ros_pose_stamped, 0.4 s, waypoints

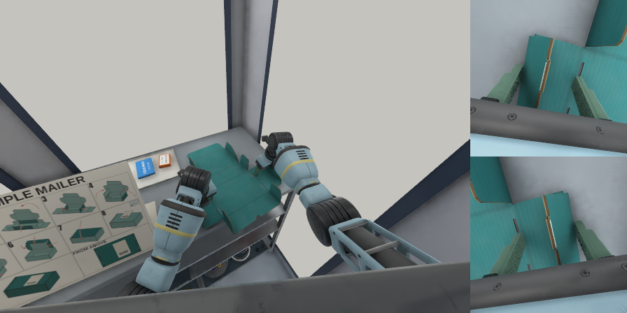R 620 -183 25, 21 16 -96, 47 -88 -5, 72. L 471 95 25, 25 8 -96, 48 -87 5, 72. Base. Head -5 42. Camera 96 -7 598, 74 -6 -67, -9 -100 0
right_pose: {position: {x: 0.6205, y: -0.1829, z: 0.0249}, orientation: {x: -0.963, y: -0.236, z: -0.121, w: 0.055}}
right_gripper: {position: 0.0719}
left_pose: {position: {x: 0.4706, y: 0.0952, z: 0.0247}, orientation: {x: -0.958, y: -0.252, z: -0.135, w: 0.008}}
left_gripper: {position: 0.0720}
base: {forward: 0.0000, left: 0.0000, turn_left: 0.000}
head: {pan: -0.085, tilt: 0.734}

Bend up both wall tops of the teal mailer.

right_pose: {position: {x: 0.6108, y: -0.1667, z: 0.0599}, orientation: {x: -0.956, y: -0.234, z: -0.161, w: 0.075}}
right_gripper: {position: 0.0703}
left_pose: {position: {x: 0.4769, y: 0.0779, z: 0.0613}, orientation: {x: -0.951, y: -0.252, z: -0.181, w: 0.007}}
left_gripper: {position: 0.0703}
base: {forward: -0.0002, left: 0.0003, turn_left: -0.001}
